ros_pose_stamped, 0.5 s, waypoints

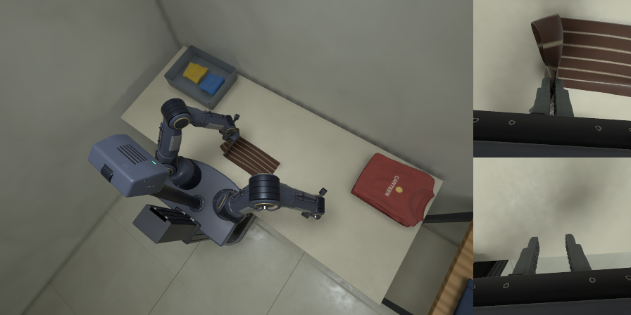R 254 -480 202, 0 0 -100, -1 -100 0, 36. L 376 70 158, 0 10 -100, -2 -99 -10, 5. Base. Camera 72 -369 1341, 18 28 -94, 56 -82 -13
right_pose: {position: {x: 0.2538, y: -0.4797, z: 0.2018}, orientation: {x: 1.000, y: -0.005, z: 0.000, w: 0.001}}
right_gripper: {position: 0.0359}
left_pose: {position: {x: 0.3758, y: 0.0696, z: 0.1583}, orientation: {x: -0.999, y: 0.011, z: 0.000, w: 0.049}}
left_gripper: {position: 0.0049}
base: {forward: 0.0000, left: 0.0000, turn_left: 0.000}

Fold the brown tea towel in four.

right_pose: {position: {x: 0.2539, y: -0.4796, z: 0.2018}, orientation: {x: 1.000, y: -0.005, z: -0.001, w: 0.001}}
left_pose: {position: {x: 0.3740, y: 0.0195, z: 0.1902}, orientation: {x: -0.997, y: 0.019, z: -0.001, w: 0.077}}
left_gripper: {position: 0.0044}
